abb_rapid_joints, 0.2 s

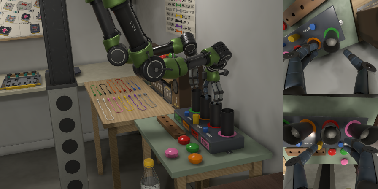R joints -11 15 83 39 -93 99, 544 -58 187, 0 -1 -100, 11 -99 1, 67, tips 0 -43 146, 12 42 147, -12 41 146. L joints -14 9 94 -35 -84 -108, 562 164 203, 8 -6 -99, 53 85 -1, 67, tips 0 43 146, 12 -41 146, -12 -41 146. Torso joints 815. Base. Camera -149 -1471 713, 24 92 -30, 96 -27 -6
T_ROB_R: MoveAbsJ [-11.5,15.0,82.6,39.3,-92.6,98.8], vmax, fine, tool0;
T_ROB_R: g_MoveTo 67.0;
T_ROB_R: Set_thumb [0.0,-42.6,145.6];
T_ROB_R: Set_index [11.5,41.7,146.6];
T_ROB_R: Set_middle [-11.5,41.3,146.3];
T_ROB_L: MoveAbsJ [-13.7,8.5,93.7,-35.5,-84.0,-108.1], vmax, fine, tool0;
T_ROB_L: g_MoveTo 66.7;
T_ROB_L: Set_thumb [0.0,42.7,145.6];
T_ROB_L: Set_index [11.5,-41.4,146.4];
T_ROB_L: Set_middle [-11.5,-40.8,146.1];
Set_torso [815.3];
Set_base [0.0,0.0,0.0];

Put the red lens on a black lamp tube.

T_ROB_R: MoveAbsJ [-13.0,3.2,92.8,36.0,-79.5,113.2], vmax, fine, tool0;
T_ROB_R: g_MoveTo 67.3;
T_ROB_R: Set_thumb [0.0,-42.2,145.4];
T_ROB_R: Set_index [11.5,41.6,146.6];
T_ROB_R: Set_middle [-11.5,42.1,146.3];
T_ROB_L: MoveAbsJ [-14.2,8.4,97.9,-36.1,-89.2,-111.4], vmax, fine, tool0;
T_ROB_L: g_MoveTo 66.6;
T_ROB_L: Set_thumb [0.0,42.6,145.6];
T_ROB_L: Set_index [11.5,-41.8,146.4];
T_ROB_L: Set_middle [-11.5,-41.1,146.1];
Set_base [0.0,-0.1,0.0];
